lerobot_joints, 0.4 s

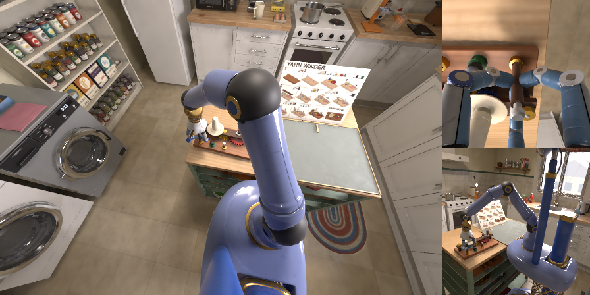R joints -41 33 6 99 -5 46 -5, 400 345 83, 2 1 -100, 58 82 2, 8, tips 0 -12 132, 11 6 132, -11 6 132. Torso joints 585. Base. Camera 5 163 713, 49 9 -87, 18 -98 0
{"j1.pos": -40.9, "j2.pos": 33.5, "j3.pos": 6.1, "j4.pos": 99.2, "j5.pos": -5.0, "j6.pos": 46.2, "j7.pos": -5.3, "grip.pos": 6, "thumb_x.pos": 0.0, "thumb_y.pos": -11.5, "thumb_z.pos": 131.6, "index_x.pos": 11.2, "index_y.pos": 6.5, "index_z.pos": 131.7, "middle_x.pos": -10.7, "middle_y.pos": 5.8, "middle_z.pos": 131.8, "t1.pos": 585.3, "forward.pos": 0.0, "left.pos": 0.0, "turn_left.pos": 0.0}

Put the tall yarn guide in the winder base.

{"j1.pos": -41.0, "j2.pos": 34.4, "j3.pos": 6.0, "j4.pos": 99.6, "j5.pos": -5.1, "j6.pos": 44.9, "j7.pos": -5.2, "grip.pos": 0, "thumb_x.pos": 0.0, "thumb_y.pos": 4.2, "thumb_z.pos": 119.2, "index_x.pos": -9.7, "index_y.pos": -5.5, "index_z.pos": 111.3, "middle_x.pos": 10.2, "middle_y.pos": -6.1, "middle_z.pos": 111.3, "t1.pos": 585.3, "forward.pos": 0.0, "left.pos": 0.1, "turn_left.pos": 0.0}
